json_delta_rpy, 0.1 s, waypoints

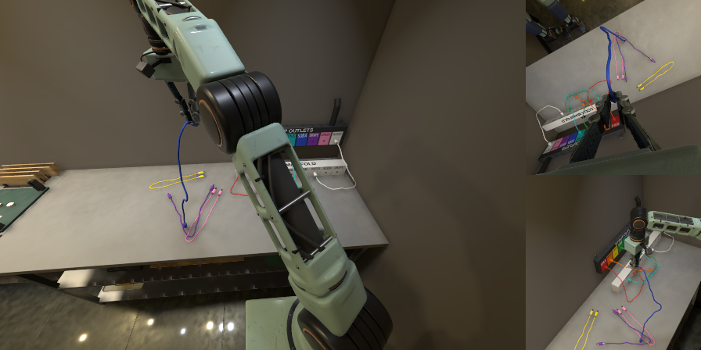R 545 317 502, 12 -2 -99, 17 99 0, 14. Base. Head -4 44. Camera 2 129 756, 72 -5 -69, -7 -100 0

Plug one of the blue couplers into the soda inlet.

{"arm": {"position": {"x": -9.8, "y": -54.5, "z": 10.0}, "rotation": {"roll": -0.3, "pitch": -1.4, "yaw": -0.9}, "grip": 0.00}, "base": {"forward": -0.3, "left": -0.1, "turn_left": 0.0}, "head": {"pan": 0.2, "tilt": 0.1}}
